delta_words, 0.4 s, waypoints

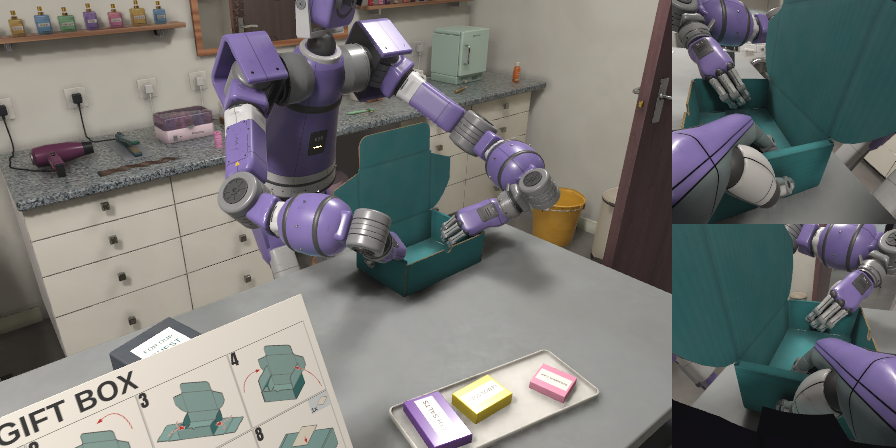R 57 586 1000, -33 84 43, 80 1 60, 4, tips 16 51 120, 20 70 124, 5 71 123, -12 72 122. L 262 590 1149, -34 75 56, 87 4 48, 3, tips 17 -49 122, 19 -68 125, 4 -66 124, -13 -64 121. Base. Camera 1467, -1 44 90, 100 3 0

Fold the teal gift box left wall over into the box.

R left 2 down 4 away 1 tipaway 8 cw 1 tipleft 4 close 4t496510496i501490498m500500500r500498499 L left 2 down 7 away 2 tipaway 3 tipleft 1 close 3t505468478i500522492m501507498r500503499 B500500500
